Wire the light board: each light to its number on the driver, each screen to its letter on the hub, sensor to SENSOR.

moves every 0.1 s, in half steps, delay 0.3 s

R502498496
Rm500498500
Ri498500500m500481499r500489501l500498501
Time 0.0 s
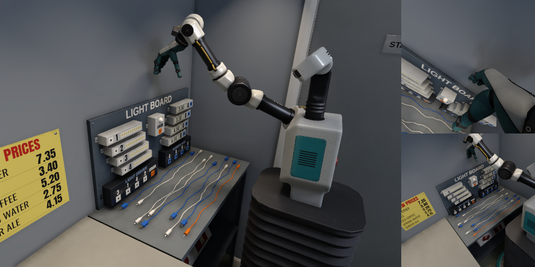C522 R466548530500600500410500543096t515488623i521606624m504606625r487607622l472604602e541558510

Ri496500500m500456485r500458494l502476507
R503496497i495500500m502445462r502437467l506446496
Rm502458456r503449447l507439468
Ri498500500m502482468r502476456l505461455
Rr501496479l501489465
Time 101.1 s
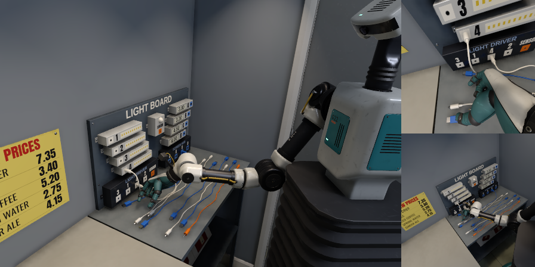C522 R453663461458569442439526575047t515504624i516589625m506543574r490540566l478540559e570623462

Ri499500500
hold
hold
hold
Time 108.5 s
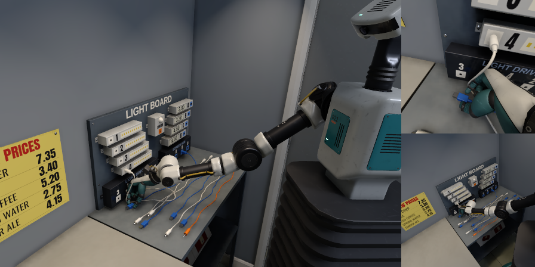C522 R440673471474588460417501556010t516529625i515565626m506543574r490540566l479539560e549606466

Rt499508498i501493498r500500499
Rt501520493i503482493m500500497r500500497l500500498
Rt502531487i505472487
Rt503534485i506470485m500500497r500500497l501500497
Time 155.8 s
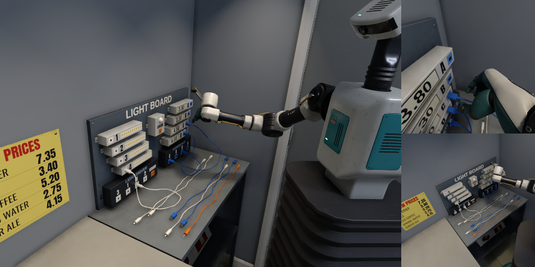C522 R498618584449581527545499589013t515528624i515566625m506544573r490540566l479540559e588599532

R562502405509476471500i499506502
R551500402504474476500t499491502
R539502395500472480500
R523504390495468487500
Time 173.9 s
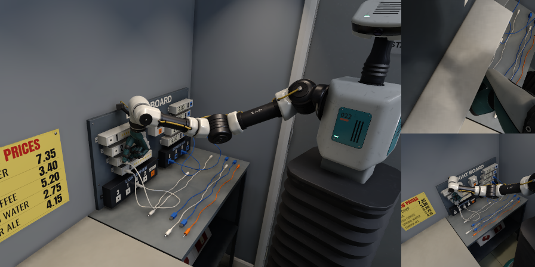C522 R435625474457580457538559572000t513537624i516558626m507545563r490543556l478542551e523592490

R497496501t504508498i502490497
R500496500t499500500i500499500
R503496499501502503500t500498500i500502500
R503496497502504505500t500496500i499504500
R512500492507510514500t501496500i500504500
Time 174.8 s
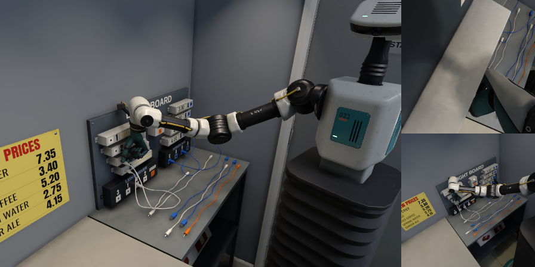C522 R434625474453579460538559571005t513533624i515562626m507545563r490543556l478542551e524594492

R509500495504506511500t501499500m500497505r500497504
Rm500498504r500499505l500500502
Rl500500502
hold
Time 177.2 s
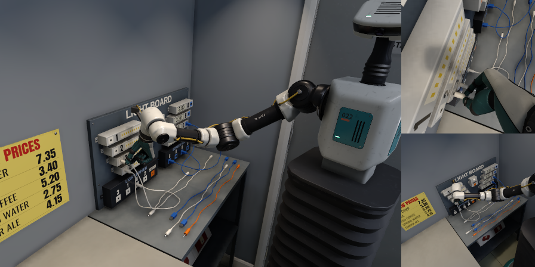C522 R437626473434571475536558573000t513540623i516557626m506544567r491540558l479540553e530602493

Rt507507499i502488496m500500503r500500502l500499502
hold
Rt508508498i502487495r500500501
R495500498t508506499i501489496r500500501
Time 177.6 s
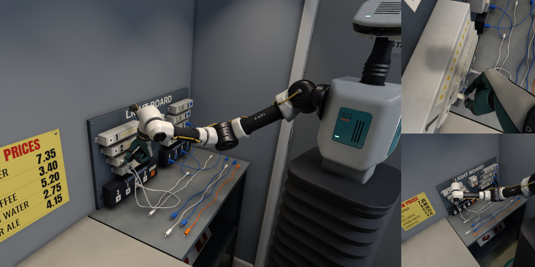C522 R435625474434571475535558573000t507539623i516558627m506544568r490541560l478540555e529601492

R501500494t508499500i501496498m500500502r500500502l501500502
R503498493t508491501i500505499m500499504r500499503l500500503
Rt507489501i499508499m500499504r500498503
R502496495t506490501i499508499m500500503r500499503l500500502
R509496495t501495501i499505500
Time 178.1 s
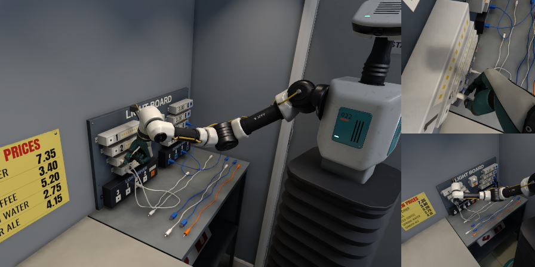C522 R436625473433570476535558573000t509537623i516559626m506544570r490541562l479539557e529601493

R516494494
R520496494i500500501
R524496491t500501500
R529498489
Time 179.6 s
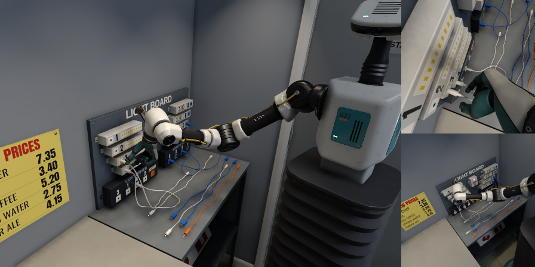C522 R441625470433570476535558573013t515527625i515567626m506544574r490540566l478539559e532604495

R531502485507490503500t500502500i500498500
R561506471515478507500t500510498i501490498m500500499r500501499
R597514460522468510500t500504500i500496500m500499500r500501500
R617514460524460511500t500511497i501488497m500500499r500500499l501500499
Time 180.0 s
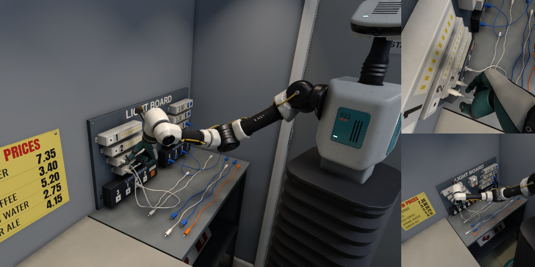C522 R441625470433570476535558573013t515527625i515567626m506544574r490540566l478539559e532604495

R631518467524456511500t499498501i499502501m500500501r500500501l501500500
R632520480525458509500
R631528497525460503500i499506501
R625534514528462497500
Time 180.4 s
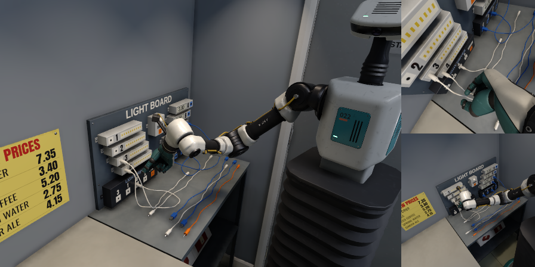C522 R460628462435570471513548587000t516536623i516557624m506544574r490540565l479539559e542612500

R608538538535466491500
R592544554541468486500
R571544567548470482500
R555540573550470481500
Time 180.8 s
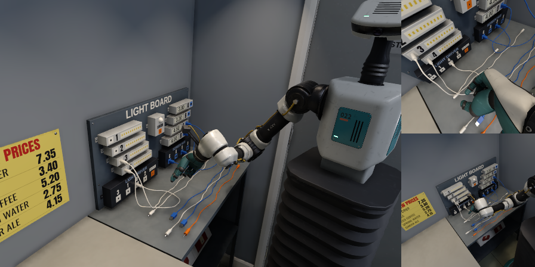C522 R485635462443575467488532594006t515532625i515562625m506544575r490540566l479539559e561620509

R543536576551472479500
R536532575550474476500
R531530573548474476500
R523528572547474473500
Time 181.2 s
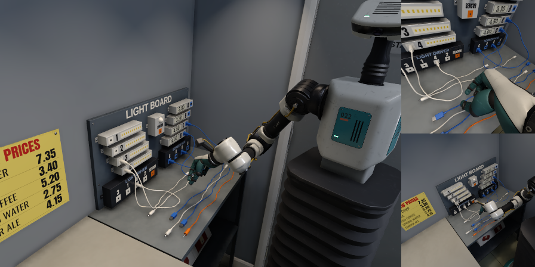C522 R499644476458589482470505595006t515532625i515562625m506544575r490540566l479539559e573617521

R509524568547474473500
R498520563546476470500
R485518559545476468500
R474518554544478465500
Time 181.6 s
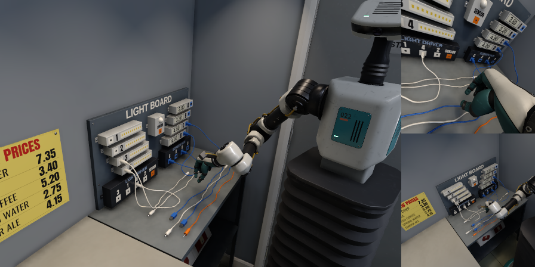C522 R506650492476597507452482586006t515532625i515562625m506544575r490540566l479539559e575608532

R465522552542482460500
R462528551539484458500
R457532551536486455500
R452536553535486452500
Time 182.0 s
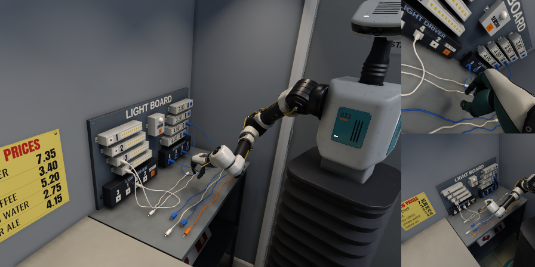C522 R503654506495594533434472570006t515532625i515562625m506544575r490540566l479539559e570601536

R443536553533488451500
R439536554528488451500
R447528544523490458500
R460520535517490466500
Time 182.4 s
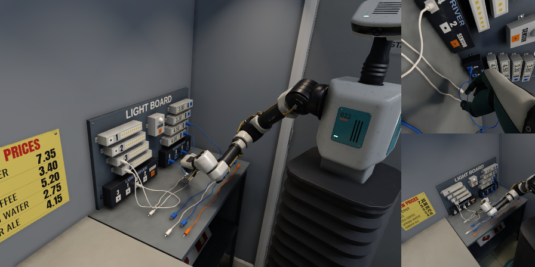C522 R496661518519581555420480557006t515532625i515562625m506544575r490540566l479539559e565605530

R479508517511494481500
hold
hold
R501496498
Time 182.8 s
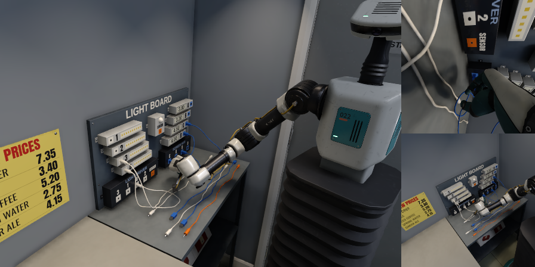C522 R487666527536565567414496550006t515532625i515562625m506544575r490540566l479539559e560612520

hold
R502504501
R504518506499498502500
R507528510
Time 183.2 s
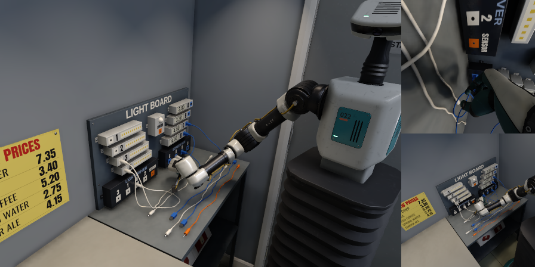C522 R486666527536564568413497550006t515532625i515562625m506544575r490540566l479539559e559613518

R507530510
R506526507
R503518503
R502510501
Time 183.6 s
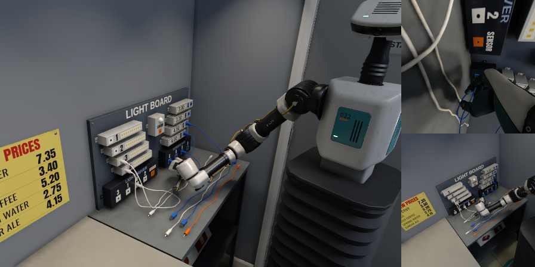C522 R487670529535565568413496549006t515532625i515562625m506544575r490540566l479539559e560614518

hold
hold
Rt502499499
Rt503499499
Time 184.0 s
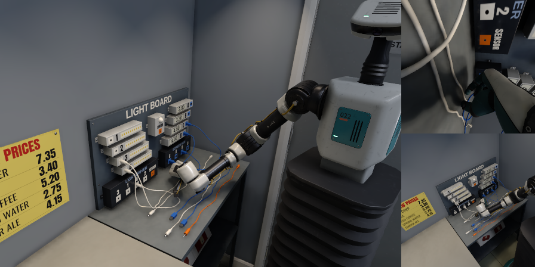C522 R487674530535565568413496549006t513532625i515562625m506544575r490540566l479539559e561615516

Rt502506500i500496500
Rt502504500
hold
Rt502505500i501495500
Rt501504500i501494500
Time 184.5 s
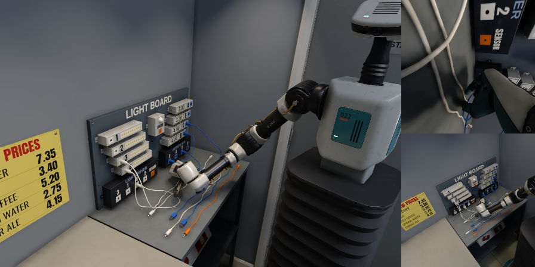C522 R487674530535565568413496549006t513532624i515562625m506544575r490540566l479539559e561615516

Ri501494500
Rt501504500i501492499
Ri501492498
Rt500504500i501491498
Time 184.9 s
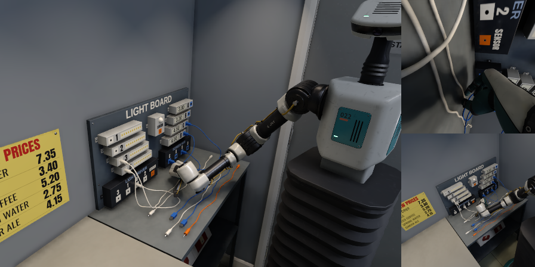C522 R487673530535565568413496549000t514537624i516558626m506544575r490540566l479539559e561615516

Rt500505500
Rt500506500
Rt501504499i501495498
Rt502507497i502489497m500500499r500500499
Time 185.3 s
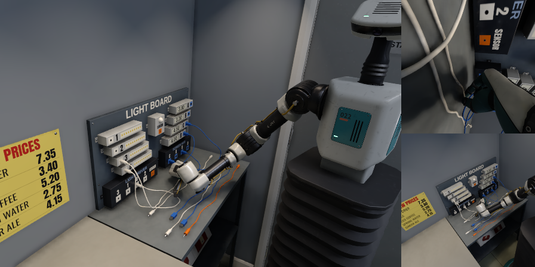C522 R487673530535565568413496549000t514540625i516555626m506544575r490540566l479539559e561615516

Rt502511496i503485495m500500497r500500497l500500497
Rt502514495i503484494
Rm500500497r500500497
Rm500500497r500500497l501501498
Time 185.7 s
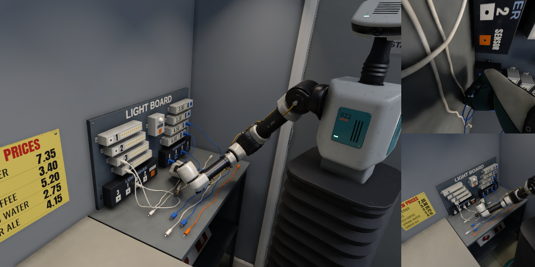C522 R487673530535565568413496549000t514540625i516554626m506544575r490540566l479539559e561615516

Ri502483494m500500497l501501498
R502502496m500500497r500500497l501501498
R497500488m500500497r500500497l500500498
R492498479m500500497l500500498
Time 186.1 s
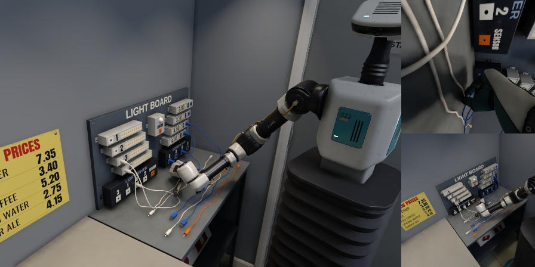C522 R487673530535564568413496549000t515541625i517555627m506544571r490540562l479540556e561615516

R483498464m500500497r500501497l500500498
R478498457m500500497l500501498
R475498454m500500497
R475498454m500501498r499501499
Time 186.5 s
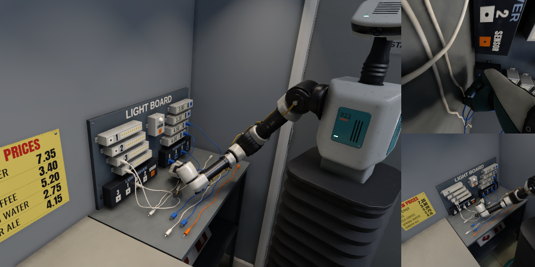C522 R486673528535565568413496549000t514540625i516554626m506544567r490540559l479540553e561616514

R480498461
R485496469r500502499
R492496483
Rr500501499
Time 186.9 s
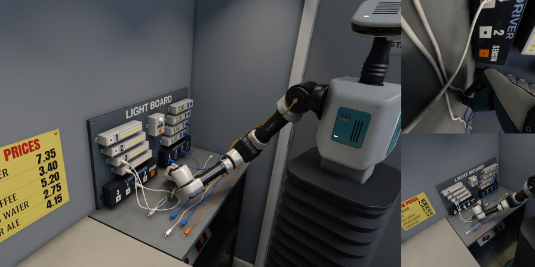C522 R482673521535564568413496549000t514540625i516554626m506544563r490541557l478541551e558620505

Rt501511496i502488496
Rt501508497i502491497m500500501r500500501
Rm500499502r500499502l500500501
Rm500499503l500499502
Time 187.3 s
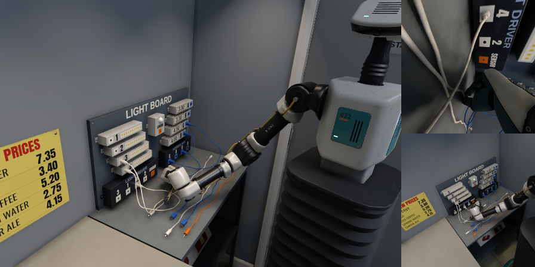C522 R479673517535565568413496549000t515540625i516554626m506545563r490543556l478541551e556621501

Rr500499502
hold
Rm500500501
Rt500504498i499498499m500500503r500500502l501500502
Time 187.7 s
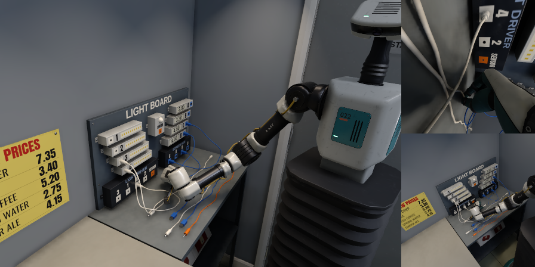C522 R479673517535565568413496549000t515538625i517552626m506544565r490542557l478541552e556621501

Rt500495499i498508500m500500506r500499504l500500503
Rt500490499i498515500m500500507l500499503
Rt501490500i499514499
Ri499509499r500500502l500500502
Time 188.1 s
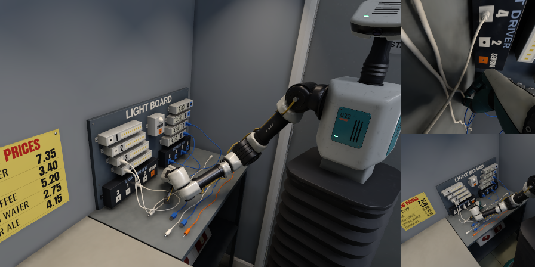C522 R479673517535565568413496549000t515538625i517552626m506544568r490541560l479540554e556621501

Rt501496500i500502500r500500502
Rt501497500r500500502l501500502
Rr500500502
Rr500500502
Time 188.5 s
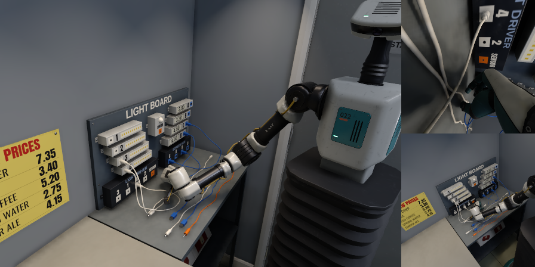C522 R479673517535565568413496549011t515529624i515566625m506544574r490540563l478540557e556621501

R503492499l500499501
R503484499t501500501
R504478502l500500501
R507474508500496500500t500502500
R513474515500490500500
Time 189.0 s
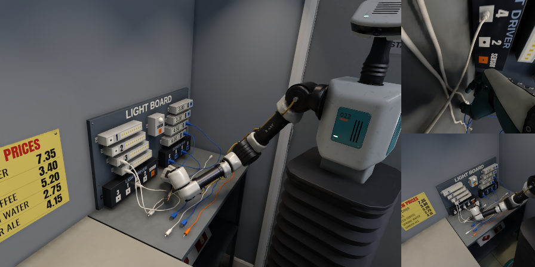C522 R479673517535565568413496549013t515527624i515566626m506544574r490540566l479539559e556621501

R516474518500488500500
R517478516500490500500
R509484509500494500500
hold
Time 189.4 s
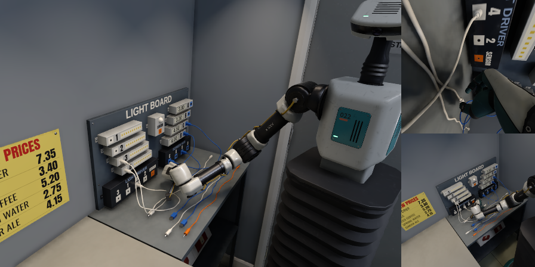C522 R480669518533565569411496546012t515528625i515566626m506544574r490540566l479539560e557619507

R501496498
hold
hold
R503502503502494501500
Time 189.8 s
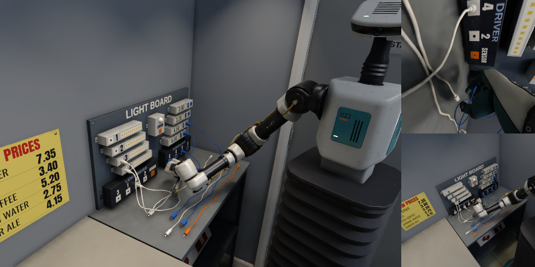C522 R482666521529565570409496542012t515528624i515566626m506544574r490540566l479539560e559616513

R506510511503486499500
R507520514501482498500
R504526511501486498500
R503528503500492500500
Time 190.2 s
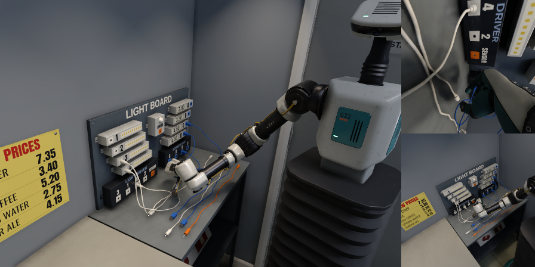C522 R482667521529565571409496541012t515528624i515566626m506544574r490540566l479539560e560616514

R503524499
R501514498500498500500
R501506498
hold
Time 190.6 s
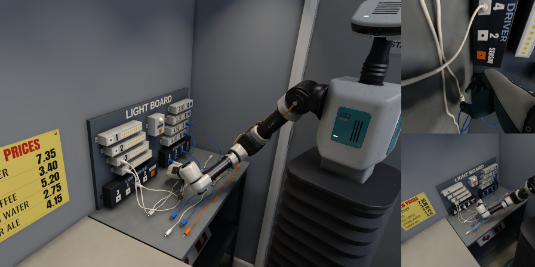C522 R483672523523564573405497532012t515528624i515566626m506544574r490540566l479539560e563616516

hold
Rt502505500i500495500
hold
Ri501494500
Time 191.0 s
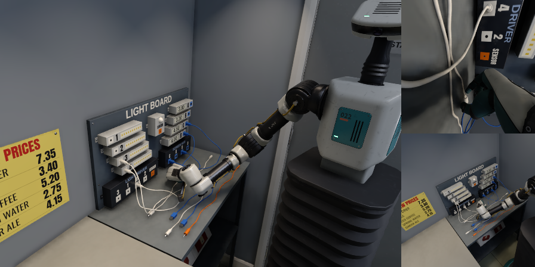C522 R483674523522564574405497531012t513528624i515566626m506544574r490540566l479539560e564617515

Rt502505500i501493499
Rt502505500i501492499
Ri501492499
Rt501505500i501493500
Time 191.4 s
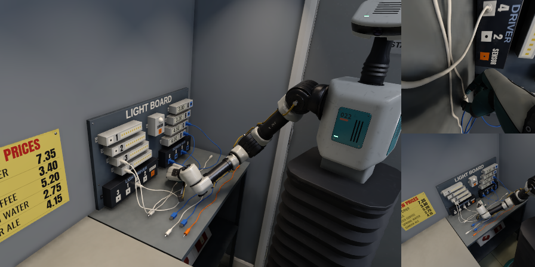C522 R483674523522564574405496531007t513532624i515563626m506544574r490540566l479539560e563617515

Rt502502500i501495499
Rt502512496i502486495m500500499r500500498l500500498
Rt503522491i504477489m500500497r500500497
Rt504527488i505472486l501500497
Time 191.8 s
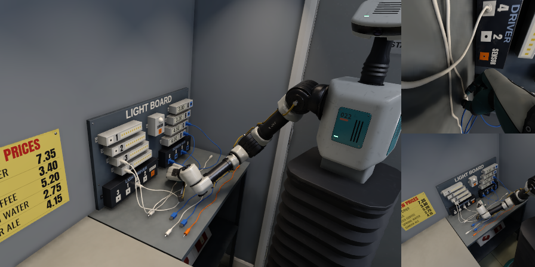C522 R483674523522564574405496531002t514535625i515559627m506544574r490540566l479539560e563617515

Rt504524489i504472486m500500497r500500497
Rt506524489i500472486m500500497r500500497l501501497
Rm500500497
R504502500t509525490m500500497r500500497l500500498
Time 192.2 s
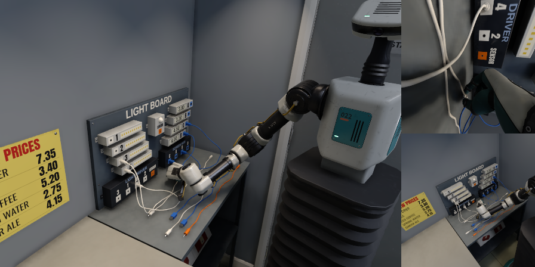C522 R483673524521564574405495531000t511539623i520558626m506544571r490540563l479539557e563617515

R504494500m500500497l500500498
R504484500m500500497r500500497l500500498
R504470500t508524490i504473487m500500497l500501498
R501462498t507517494i502481492m500500497r499501498l500501498
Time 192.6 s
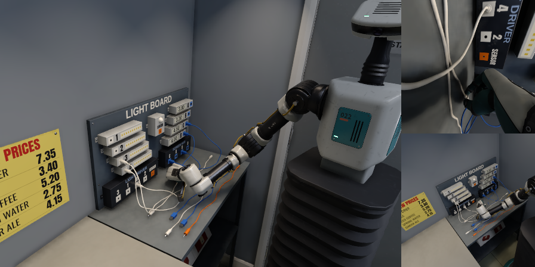C522 R482673523522564574405496531000t510538623i517558626m506544568r491540560l479540554e563617515

R502472496t507511497i501487496
Rm500501498r500501499l500501499
Rt505512496r500501499l500501499
Rt503513496i503486495
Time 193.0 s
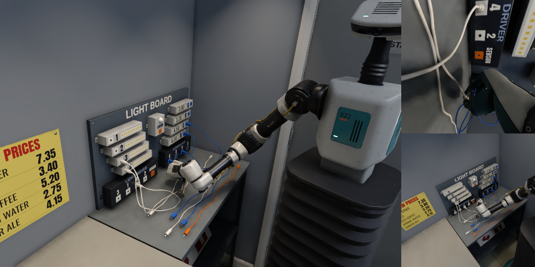C522 R483669524522564574405497531000t510537624i516557626m507544564r490541557l479541552e563615518

hold
Rt501513496r500502499
hold
R507494494500498500500
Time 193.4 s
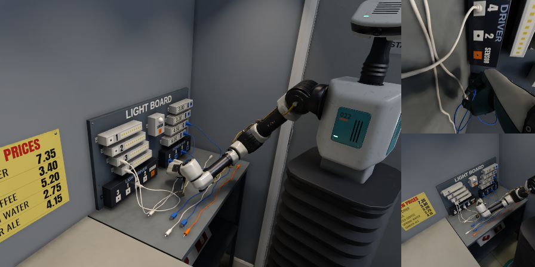C522 R483668523522564574405497531001t513536624i517558626m507545562r490542556l478542551e563614519

R527490484500492500500
R551484470502484501500
R577480456502476501500
R592476442500472500500
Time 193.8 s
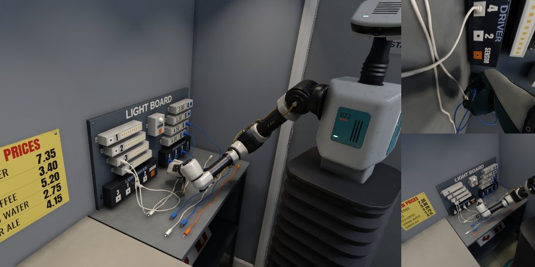C522 R484668523522564574405497531000t510536624i518557626m507545562r490543556l478542551e563614519

R592474432500470500500t503516494i501484493
R583476419500470500500t504519493i502481492
R567478409500470500500t505522492i503479491
R552480398501468498500t506524491i503476489
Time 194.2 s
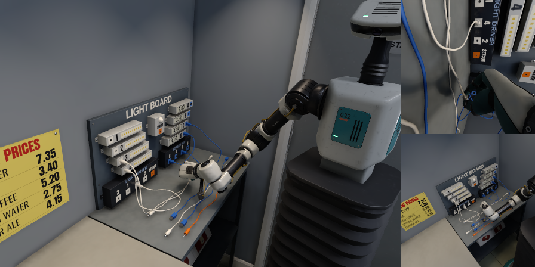C522 R498664514509564576401496515000t510536624i518557626m507545562r490543556l478542551e573614525

R538482392501468498500t508525489i504474487
R521486391500466500500t508526489i505473486
R498488392500464500500i505473487
R478490394500460500500
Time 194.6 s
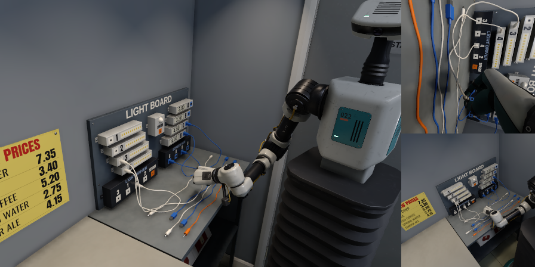C522 R510660496492564577400496493000t508537623i516557626m507545562r490543556l478542551e591621519

R458492398498460499500
R444494405498458499500t513525490i504475488
R430496416498458499500
R419498426500456500500
